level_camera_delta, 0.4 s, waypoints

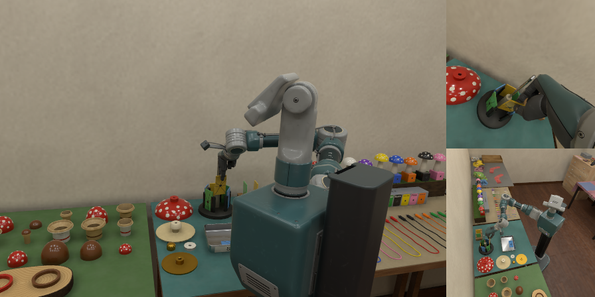R 17 479 1233, -5 99 15, -15 -16 98, 0, tips 15 36 125, 17 50 125, 7 44 69, -10 41 61, -22 40 55. Base. Camera 653, 1 29 96, 100 -5 0

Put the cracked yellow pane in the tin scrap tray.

R502473483502484504500t500505499i500497499m500500500r500500500l500501499
